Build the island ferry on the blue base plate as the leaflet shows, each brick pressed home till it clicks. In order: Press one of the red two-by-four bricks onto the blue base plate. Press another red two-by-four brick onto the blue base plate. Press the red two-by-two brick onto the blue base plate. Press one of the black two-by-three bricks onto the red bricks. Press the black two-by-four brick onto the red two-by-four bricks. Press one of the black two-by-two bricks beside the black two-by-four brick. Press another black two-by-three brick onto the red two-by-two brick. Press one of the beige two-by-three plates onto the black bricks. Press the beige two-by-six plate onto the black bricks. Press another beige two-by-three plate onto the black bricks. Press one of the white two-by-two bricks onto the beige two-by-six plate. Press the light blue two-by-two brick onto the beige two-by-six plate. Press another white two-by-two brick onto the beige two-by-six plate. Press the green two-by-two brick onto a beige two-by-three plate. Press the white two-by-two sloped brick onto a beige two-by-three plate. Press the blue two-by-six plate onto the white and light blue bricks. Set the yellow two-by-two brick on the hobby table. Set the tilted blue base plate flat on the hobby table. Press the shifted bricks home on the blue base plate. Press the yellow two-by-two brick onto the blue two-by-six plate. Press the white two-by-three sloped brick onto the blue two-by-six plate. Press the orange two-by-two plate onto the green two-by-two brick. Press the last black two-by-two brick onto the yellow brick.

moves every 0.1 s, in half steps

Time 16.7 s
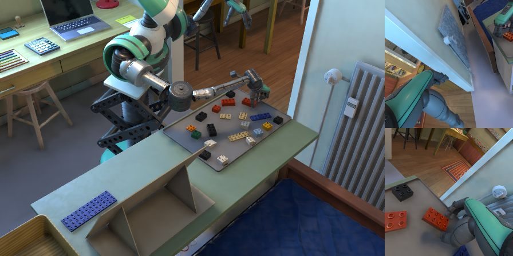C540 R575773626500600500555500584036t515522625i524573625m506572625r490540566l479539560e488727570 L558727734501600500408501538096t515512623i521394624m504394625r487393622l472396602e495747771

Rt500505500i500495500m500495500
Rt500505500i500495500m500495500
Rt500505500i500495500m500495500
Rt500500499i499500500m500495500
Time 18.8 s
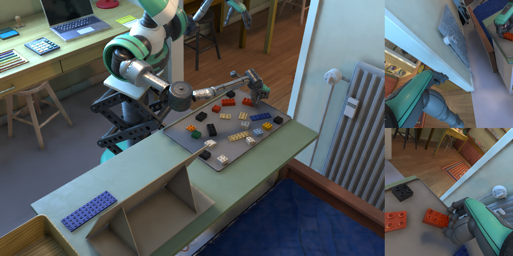C540 R575773626500600500555500584010t513533623i525572626m505544621r491540559l479540554e488727570 L558727734501600500408501538096t515512623i521394624m504394625r487393622l472396602e495747771

Ri496475492l500501498
Rt505518494i497482495l500500499
Rt501505499i499495499r500500501l500500501
Rt500499500i500501500m500501500
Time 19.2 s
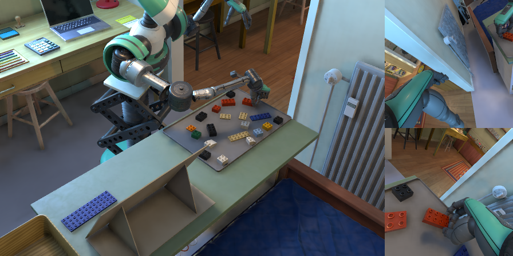C540 R575773626500600500555500584011t513532624i524572626m505544621r491540558l479540553e488727570 L558727734501600500408501538096t515512623i521394624m504394625r487393622l472396602e495747771

Rt500499500i500501500m500502500l500500501
Rt500498500i500502500m500503501
Rt500498500i500502500m500503501
Rt500494500i500505500m500511502r500500502l500500501
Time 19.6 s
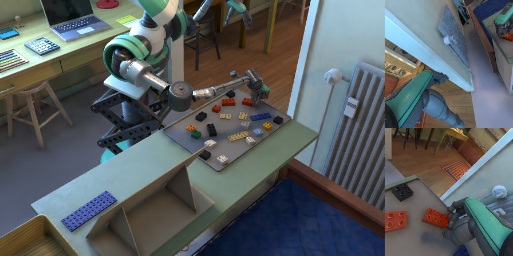C540 R575773626500600500555500584017t513529624i525575626m505547621r491540559l478540554e488727570 L558727734501600500408501538096t515512623i521394624m504394625r487393622l472396602e495747771

Rt501489500i500509499m501522503l501498503
Ri499506499m501522503
Rt502493500i499502499m501518502r500500502l501499503
Ri499497500m500510501
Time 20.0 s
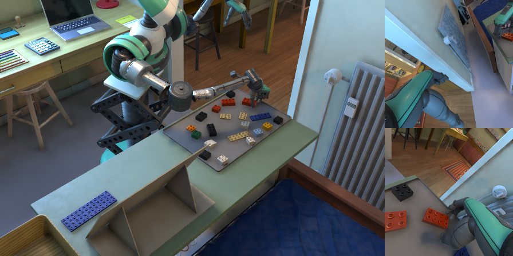C540 R575773626500600500555500584042t514519624i524581625m506571625r491540562l479539557e488727570 L558727734501600500408501538096t515512623i521394624m504394625r487393622l472396602e495747771

Ri500496500r500500502l500500502
R500496500i500495500r499500502
R500480500i500496500l500500502
R500464500r500500502
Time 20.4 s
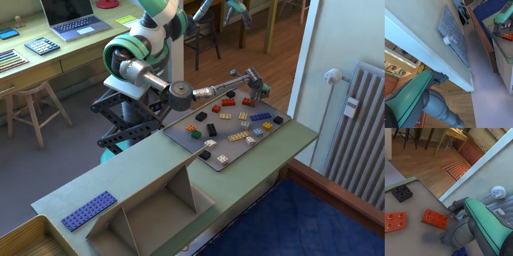C540 R575770626500600500555500584042t515518624i524576625m506575625r490540564l479539559e488726570 L558727734501600500408501538096t515512623i521394624m504394625r487393622l472396602e495747771

R499458498r500500502
R499462498
R500476500
hold
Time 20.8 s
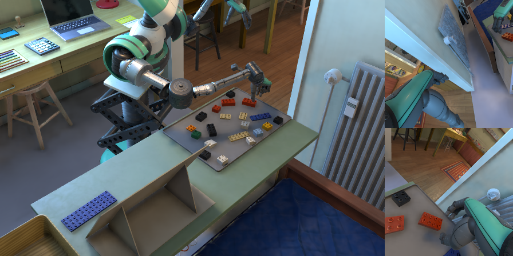C540 R575764626500600500555500584042t515518624i524575625m506575625r490540566l479539559e489723569 L558727734501600500408501538096t515512623i521394624m504394625r487393622l472396602e495747771

hold
R498500501500498500500
R494504506500490500500t500502500i500499500m500499500
R491508511502482499500t500508500i500496500m500497500r500501499l500501499
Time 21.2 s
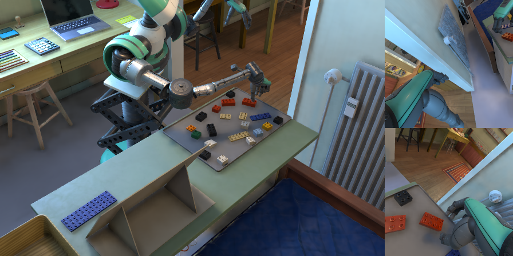C540 R574765627500600500551500586041t515519624i524575625m506574625r490540566l479539559e489724570 L558727734501600500408501538096t515512623i521394624m504394625r487393622l472396602e495747771

R490516514502478499500t500502500i500499500m500499500r500501500l500501500e504506507
R490524514500480500500t500499500i500501500m500501500
R490530509500486500500i500502500r500500501l500500501
R494528506500492500500
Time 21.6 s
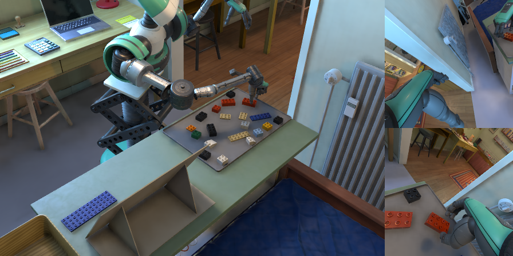C540 R572770629500600500539500592040t515520624i524575625m506575625r490541566l479539560e489726571 L558727734501600500408501538096t515512623i521394624m504394625r487393622l472396602e495747771

R496522501
R500514500
hold
R500502500
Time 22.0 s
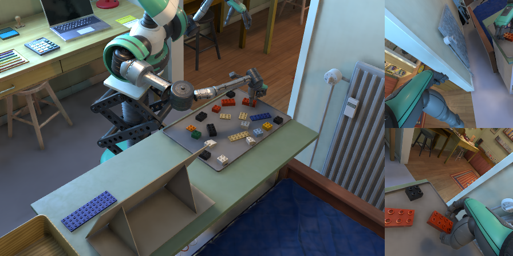C540 R572773630500600500539500592040t515519624i524575625m506575625r490540566l478539560e489728572 L558727734501600500408501538096t515512623i521394624m504394625r487393622l472396602e495747771

Rt500502500i500497500m500498500
Rt500505500i500495500m500496500
R500500500
Ri500495500m500496500
Rt500503500i500495500m500496500
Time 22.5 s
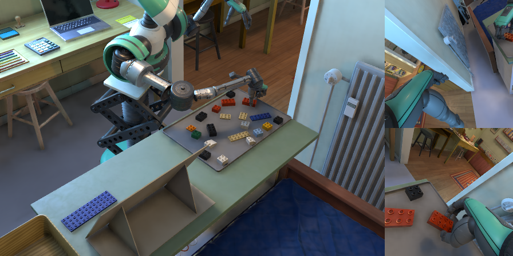C540 R572773629500600500539500592031t515524624i524570625m506571625r490540566l478539560e489728572 L558727734501600500408501538096t515512623i521394624m504394625r487393622l472396602e495747771

Ri500495500m500496500
Rt500498501i500499500m500496501
Rt500505499i500497499m500499499
Rt502519495i499491497m500494497r500500498l500500498
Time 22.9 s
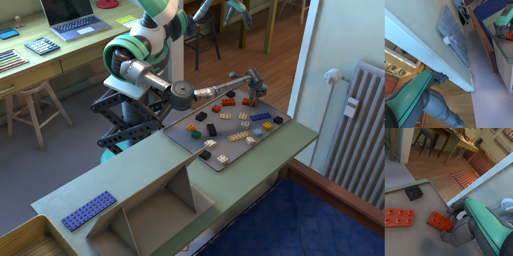C540 R572773630500600500539500592029t515523624i524567625m506568625r490540566l478539560e489728572 L558727734501600500408501538096t515512623i521394624m504394625r487393622l472396602e495747771

Rt503531489i498485495m500489494r500500497l501500497
Rt504533488i498484495m499486495
Ri498483494r500500497l501501497
Rm499485495r500500497
Rl500500498
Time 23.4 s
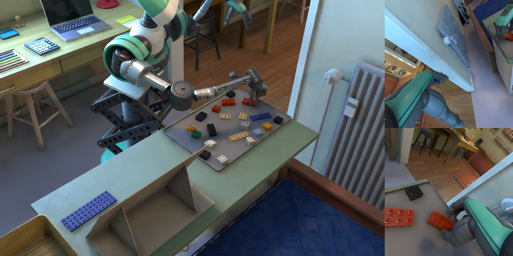C540 R572773630500600500539500592026t515526624i524566625m506567625r490540562l479540556e489728572 L558727734501600500408501538096t515512623i521394624m504394625r487393622l472396602e495747771

Ri497483495r500500497l500500498
hold
Rr500501497l500501498
R498496501
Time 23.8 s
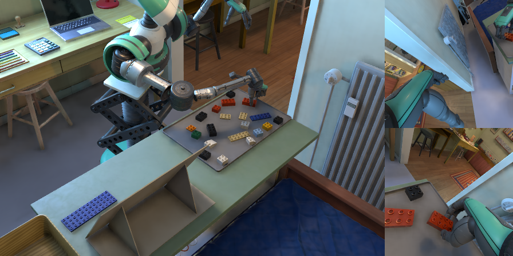C540 R572773630500600500539500592026t515526624i523566625m506567625r490540559l479540554e489728572 L558727734501600500408501538096t515512623i521394624m504394625r487393622l472396602e495747771

R500482500i498483494r500501498l500501498
R497464497
R482450482
R463448461r499501499l500501499
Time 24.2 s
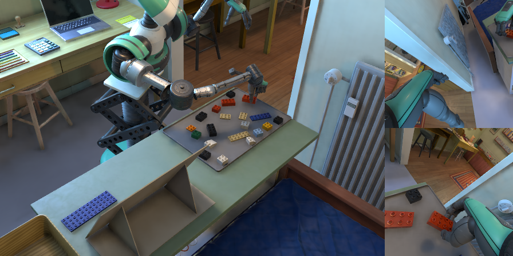C540 R571767628500600500539500592026t515526624i523566625m506567625r490541557l478541552e488725570 L558727734501600500408501538096t515512623i521394624m504394625r487393622l472396602e495747771

R443460442500504500500e450484432
R430476427501510502500e429490419
R424488421501518502500e415496419
R421496420501524502500e404498425
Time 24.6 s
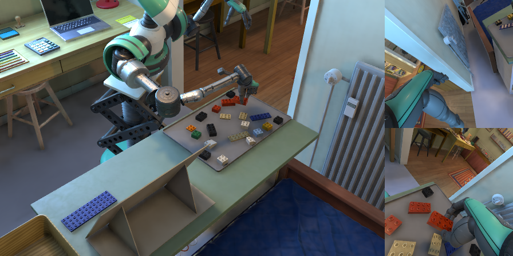C540 R557761614500600500546500589026t515526624i523566625m506567625r490542556l478542551e474723554 L558727734501600500408501538096t515512623i521394624m504394625r487393622l472396602e495747771

R421496420501530502500
R419500420501534502500
R422500422501536502500
R422500422501538502500
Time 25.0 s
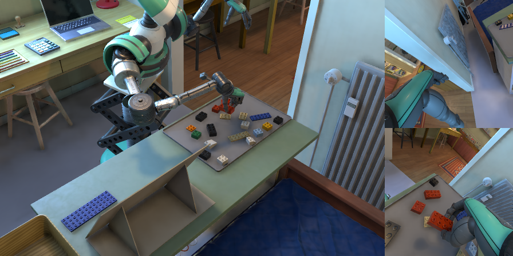C540 R539760597501600500566499575026t515526624i523566625m506567625r490542556l478542551e450722541 L558727734501600500408501538096t515512623i521394624m504394625r487393622l472396602e495747771

R422500422499538502500
R422500422499536502500
R424498421500536500500
R422500422501536502500
